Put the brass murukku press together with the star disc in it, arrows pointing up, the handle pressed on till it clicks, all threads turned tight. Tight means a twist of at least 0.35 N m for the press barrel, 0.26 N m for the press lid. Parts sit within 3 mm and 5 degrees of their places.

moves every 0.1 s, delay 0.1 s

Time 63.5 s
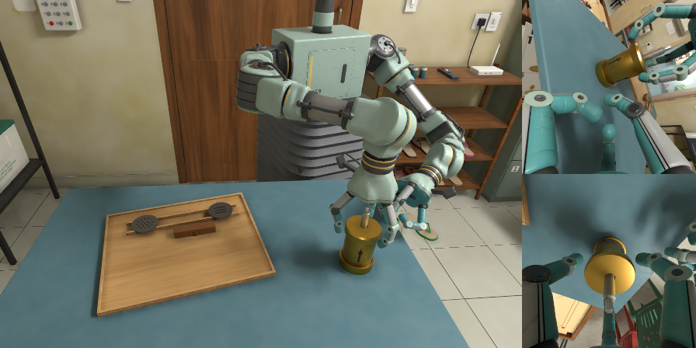C534 R555625386500600499597500525085t500450646i544526647m456525646e499564430 L578637407429534439474406478009t500500647i516491608m484490609e652631504

R499498501500425500500
R499499501500425500500
R500499501500425500500
R500498502500425500500
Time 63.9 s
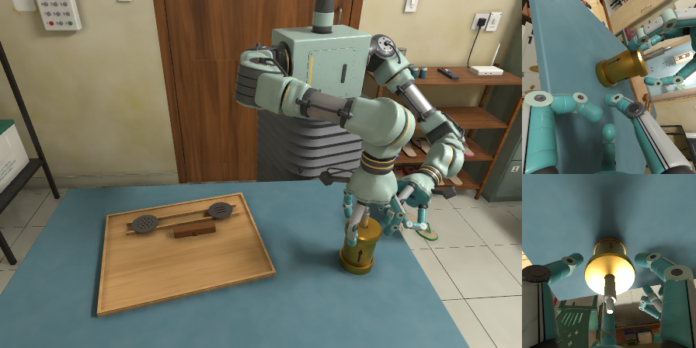C534 R555625386501600500534500594085t500450646i544525647m456525646e499562431 L578637407429534439474406478009t500500647i516491608m484490609e652631504

R500498502500425500500
R500498502500425499500
R500499501500426500500
R500499501500426500500
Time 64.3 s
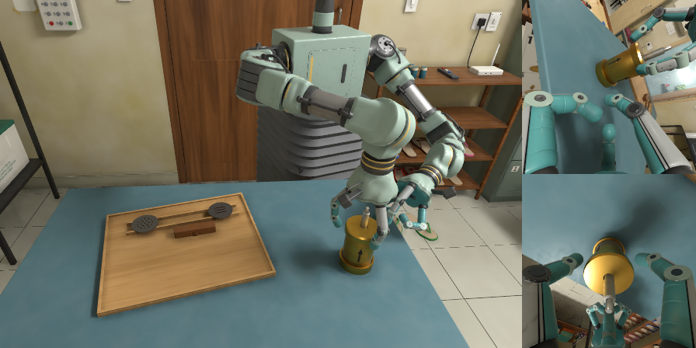C534 R555625386501600501450500586085t500450646i544525647m456525646e500560431 L578637407429534439474406478009t500500647i516491608m484490609e652631504

R500498501500425500500
R499498501500425500500
R500498502500427499500t500504500i496498500m504498500
R499499502500435500500t500505500
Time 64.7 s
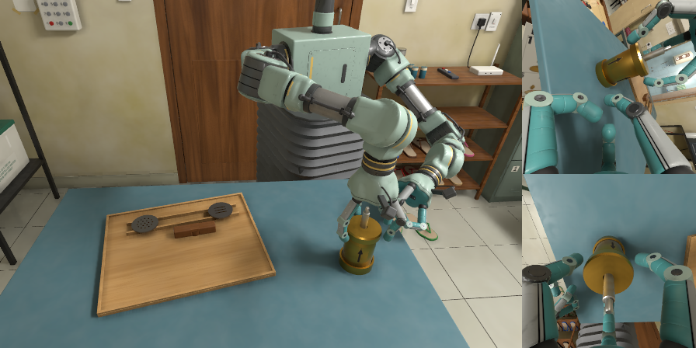C534 R555624386500600502402500518083t500450646i543525647m457525646e501559431 L578637407429534439474406478009t500500647i516491608m484490609e652631504

R500499502500447500500t500505500i496497500m504497500
R500499501500466500500t500505500i496497500m504497500
R500499501500483500500t500500501i496497500m504497500
Rt500499500i496498500m504498500
